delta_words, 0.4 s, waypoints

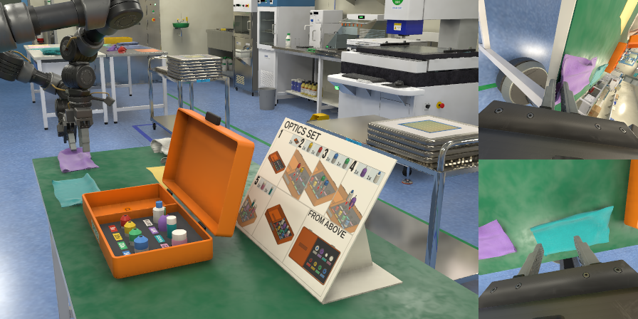R -471 411 1557, 0 100 0, 40 0 -92, 60. L -628 528 1935, 31 64 -70, 26 -77 -58, 11. Base. Camera 543, 0 28 96, 100 0 0

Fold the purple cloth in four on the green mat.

L right 2 up 5 near 6 tipaway 3 tipleft 1 close 5 B500500500
